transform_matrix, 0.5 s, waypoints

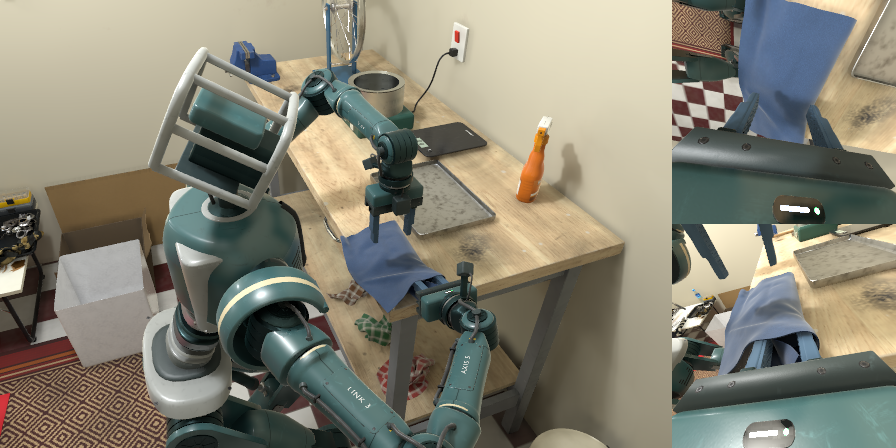R 393 -108 905, 1 97 -26, 100 -1 0, 32. L 357 -17 973, -1 0 -100, 100 0 -1, 67. Base. Camera -39 -773 1647, 27 75 -61, 94 -34 -1
right matrix: 0.000 1.000 0.005 0.393 0.259 -0.005 0.966 -0.108 0.966 0.001 -0.259 0.905; gripper: 0.032
left matrix: -0.001 1.000 -0.008 0.357 1.000 0.001 -0.004 -0.017 -0.004 -0.008 -1.000 0.973; gripper: 0.067
base: 0.000 0.000 0.000

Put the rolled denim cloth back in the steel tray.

right matrix: 0.002 1.000 0.006 0.393 0.253 -0.006 0.967 -0.108 0.967 -0.001 -0.253 0.905; gripper: 0.031
left matrix: -0.002 1.000 -0.004 0.384 1.000 0.002 -0.002 -0.018 -0.002 -0.004 -1.000 0.967; gripper: 0.098
